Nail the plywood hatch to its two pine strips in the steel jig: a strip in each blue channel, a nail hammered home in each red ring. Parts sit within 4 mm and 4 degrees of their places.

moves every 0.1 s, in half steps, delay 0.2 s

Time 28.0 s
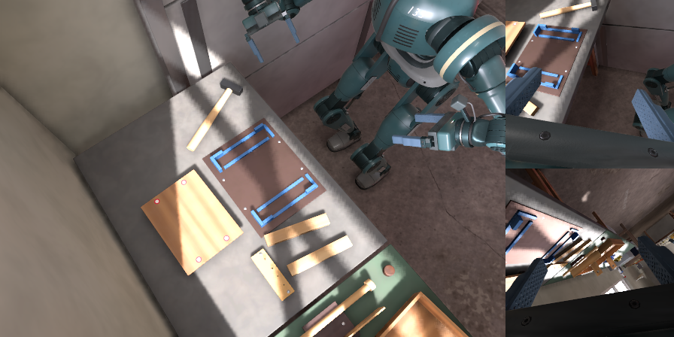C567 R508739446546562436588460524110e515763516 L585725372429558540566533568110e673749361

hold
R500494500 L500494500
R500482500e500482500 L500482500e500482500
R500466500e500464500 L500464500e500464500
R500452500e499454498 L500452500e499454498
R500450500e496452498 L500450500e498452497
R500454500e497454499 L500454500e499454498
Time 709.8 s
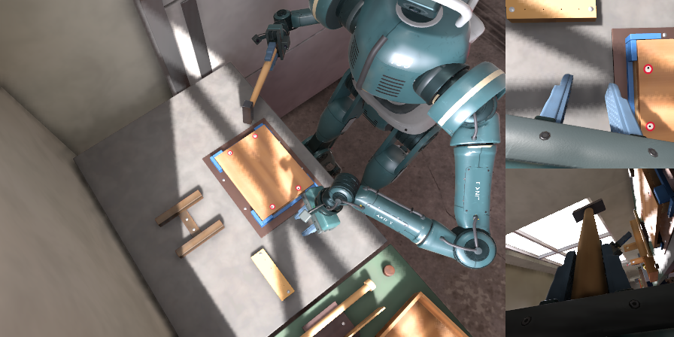C567 R499769450476500403518598496029e585747504 L519771321458589484464500593041e610726297

R489398504454506513500
R488380503464504509500
R503514498518498494500
R517646497562494483500
R510600501528496493500e492492518
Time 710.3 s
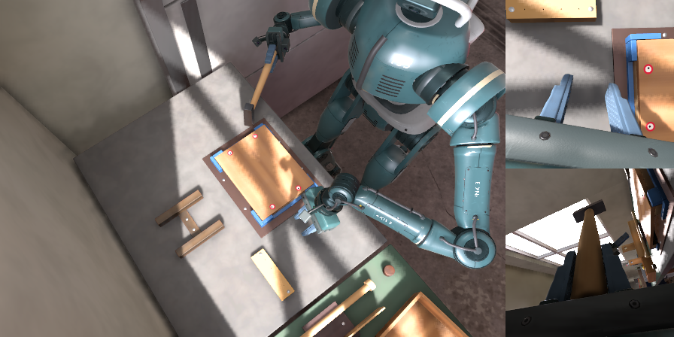C567 R498759451475485404514597481029e585749501 L519771322458589484464500593041e610725297

R499472503468502509500e497514483
R489396504454506513500e508512477
R488378503462504510500e509504488
R502514499518496494500e501486518
R515650498564492484500e491478536
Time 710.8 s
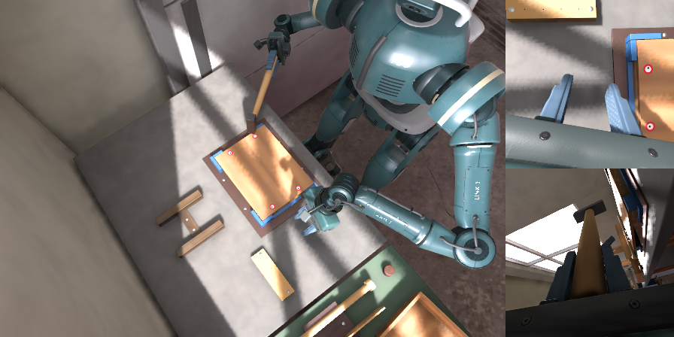C567 R499762451474485404514597481029e585749501 L519771322458589484464500593041e610725297

R513624502539496491500e492496514
R505528501487502505500e500520479
R498498501486504504500e503512485
hold
R498502501503500498500
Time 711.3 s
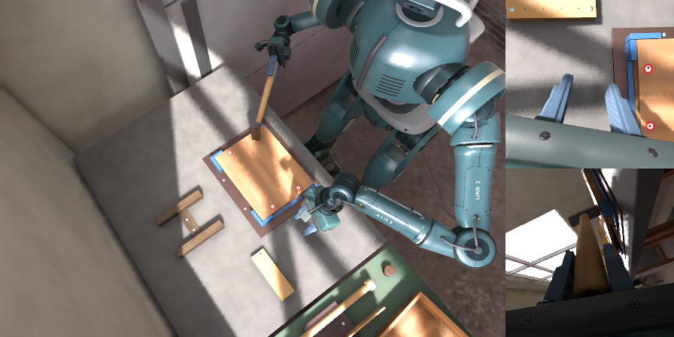C567 R500777450476500403518598496029e584750502 L519771322458589484464500593041e610726297

R501502502
R501498502502502499500
R500478504493506500500
R497450506483510503500
R490398506467510507500
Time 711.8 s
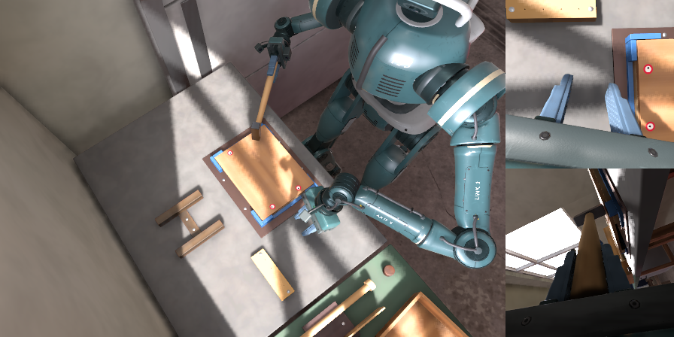C567 R500776451475501403519598496029e585749502 L519771322458589484464500593041e610726297

R488386503466506508500e514512469
R501502497511498498500e504508484
R518638494558492485500
R513608499533494490500
R501488502473502506500
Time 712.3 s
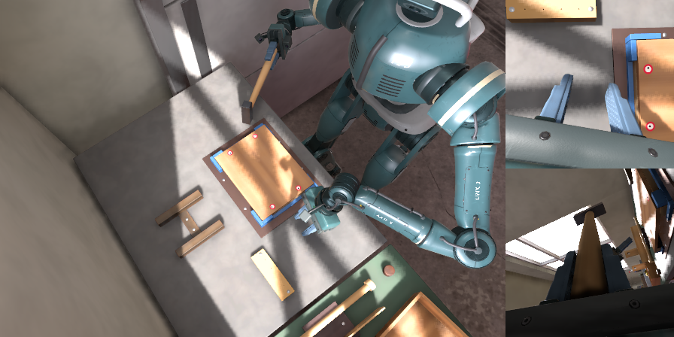C567 R499768451471500404519598495029e588748500 L519771321458589484464500593041e610725297

R487410505454508513500
R481370504457506513500
R500480500504498500500
R519632496560492484500
R518634499
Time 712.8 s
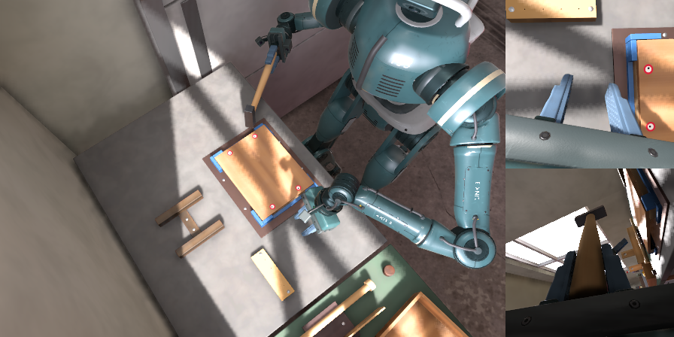C567 R498758452470484406514597479029e588750497 L519771322458589484464500593041e610725297

R505536501492500502500
R498502504489504502500
R499502503502502499500
hold
hold
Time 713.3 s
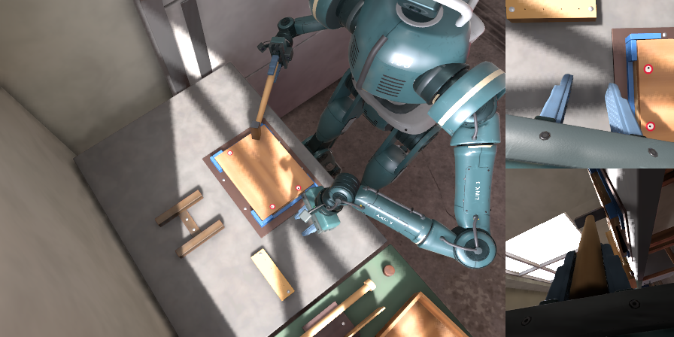C567 R501777451471500404519598495029e587751497 L519771322458589484464500593041e610725297

R495474496503502498500
R484446488506504499500
R458438471509510499500
R433446456511516498500
R422450448514520496500
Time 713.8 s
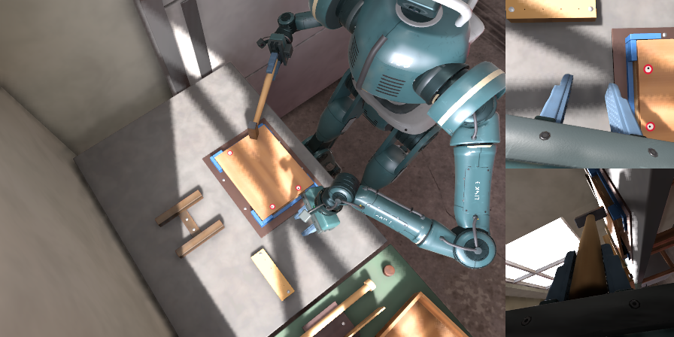C567 R498770449469509405521598502029e588748500 L519771322458589483464500593041e610725297

R419452448514520496500
R415454452513520499500
R410460460513522499500e402524531
R400470484511528498500e405532507
R393478507508532498500e412540479
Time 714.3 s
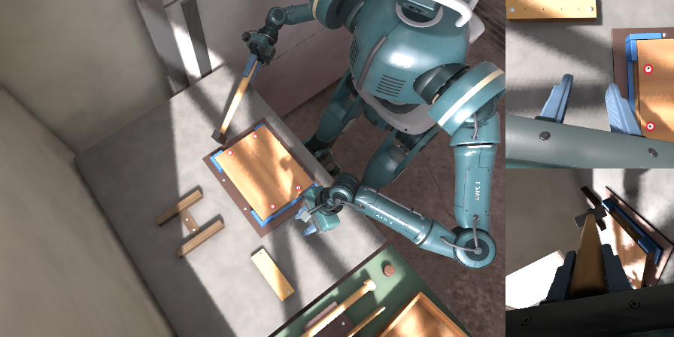C567 R476758437453529417528595517029e569751510 L519771322458589483464500593041e610726297

R391488524506534499500e423540466
R391500531504532500500e426536464
R394514532504530500500e430532459
R403526528504526500500e439526459
R442528511509514508500e468514472
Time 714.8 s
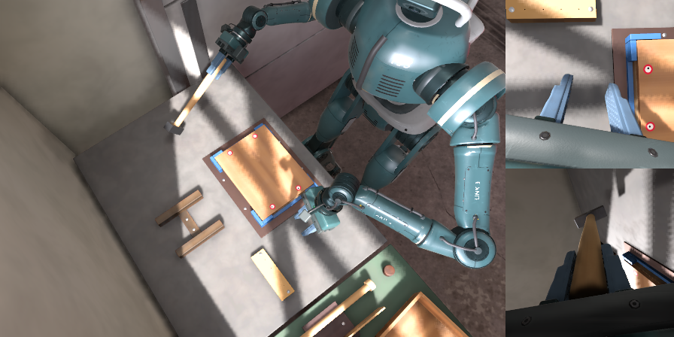C567 R448756441433541438538591519029e547761504 L519771322458589484464500593041e610726297

R481522495517500518500e494504490
R505510488522490522500e505496501
R512502484523488524500e507492508
R513500483526486524500e505492509
R513498483526486524500e503492510
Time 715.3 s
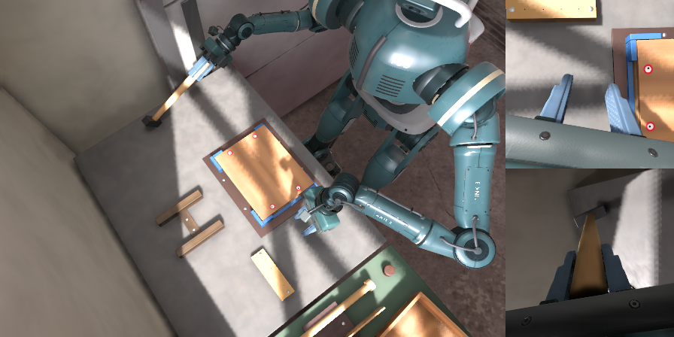C567 R439762442426543449530590532029e544762502 L519771322458589483464500593041e610725297

R512500484526486524500
R513502486526488524500
R514502485526488524500
R514502485526488522500
R512504484526488522500
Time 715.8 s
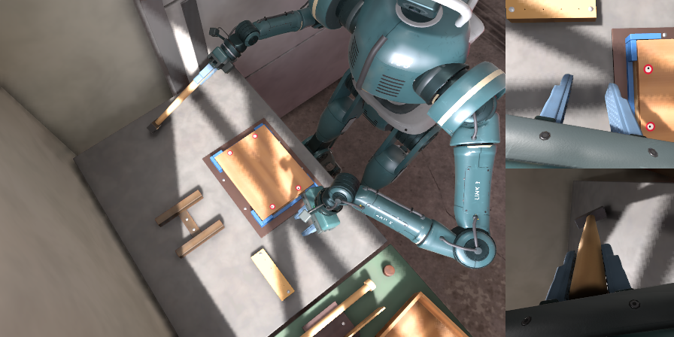C567 R442763438423542451508581558029e545761504 L519771322458589483464500593041e610726297

R513506486526488522500
R513506486527488519500
R513506486527488519500
R512508489529486518500e492490514
R512510489528486516500e490488515
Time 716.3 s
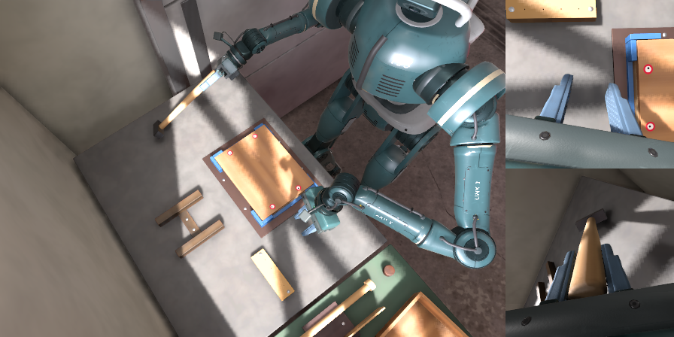C567 R445764434421540454487562577029e546760505 L519771322458589484464500593041e610726297

R512510489528486516500e493490511
R512512489528488516500e493492508
R511512491530488515500e492492509
R509512492529488513500e492492509
R508510493522490510500e492494507
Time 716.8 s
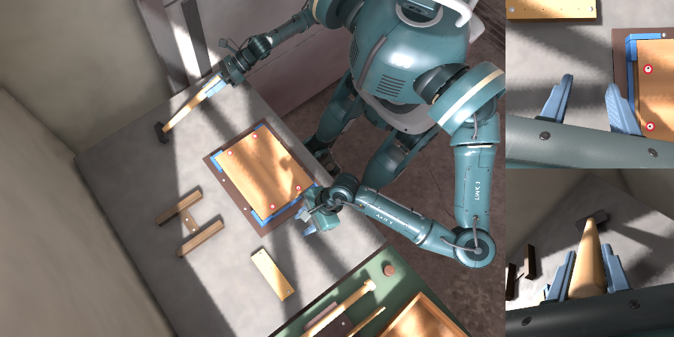C567 R448767431419539456469535589029e545758508 L519771322458589484464500593041e610726297

R504508495516492507504e495496503
R503504498508496502500e495498503
R503504501504498500500
R506512503505498493500
R511524507509494483500
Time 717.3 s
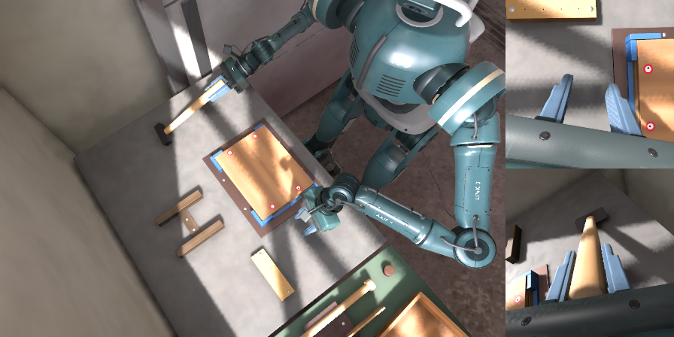C567 R450769430419540457461518590029e544757509 L519771322458589484464500593041e610726297

R517540509511492475500
R519552510513490471500e458462536
R520564511513488471500e455460533
R518572511513486471500
R513568506510488478500
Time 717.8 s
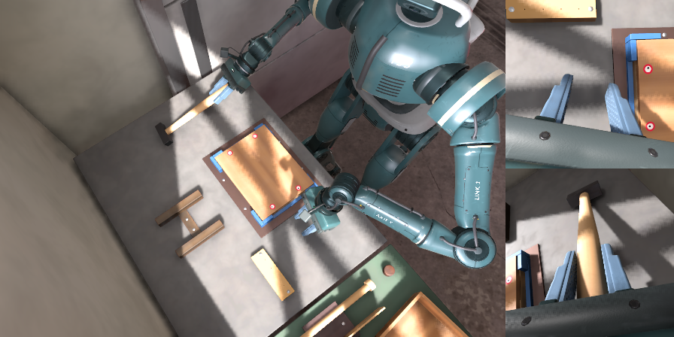C567 R454778431432558456458518589029e535749517 L519771322458589483464500593041e610726297

R509554504508492486517
R505532501
hold
R500500500
hold
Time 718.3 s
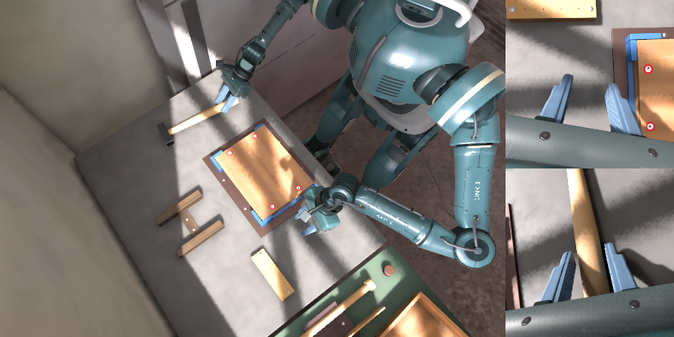C567 R456792433444570455454519587045e530746518 L519771322458589484464500593041e610726297

hold
hold
R500472500500500500507
R501442502500500500512
R508422507
R513416511499500498505
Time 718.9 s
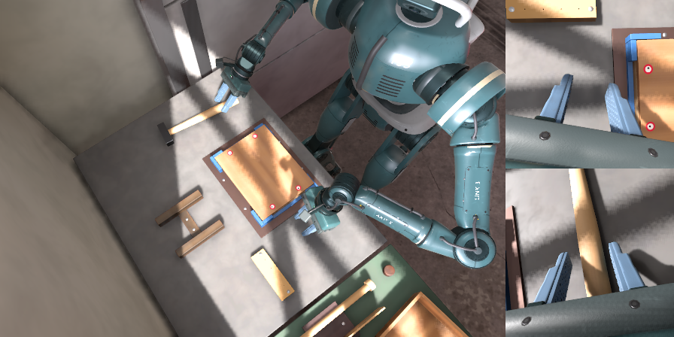C567 R456786433444570455454518587055e529744520 L519771322458589484464500593041e610726297

R512428509
R510448506500500500500
R505472504
hold
hold
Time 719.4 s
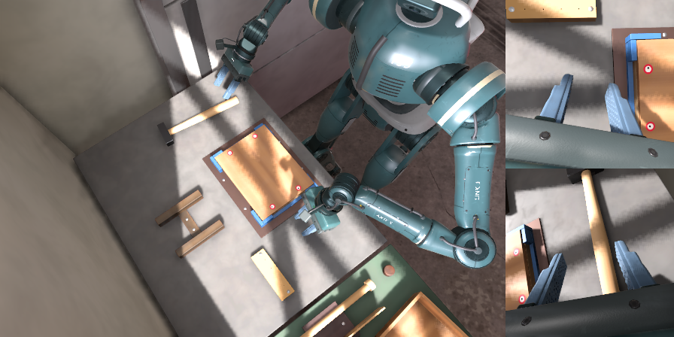C567 R459770435445570455454519587060e527737525 L519771322458589484464500593041e610726297

hold
hold
hold
hold
hold
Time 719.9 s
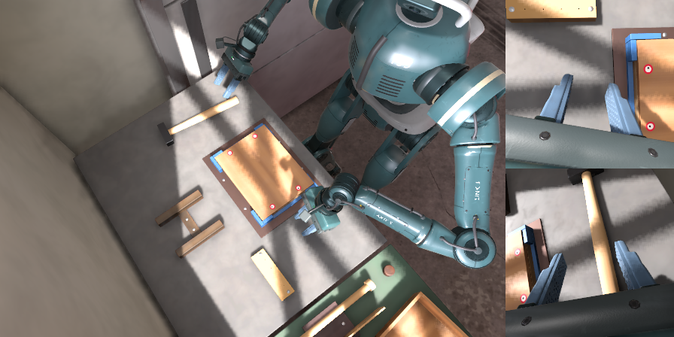C567 R459770435445570455454519587060e527737525 L519771322458589484464500593041e610726297

hold
hold
hold
hold
hold
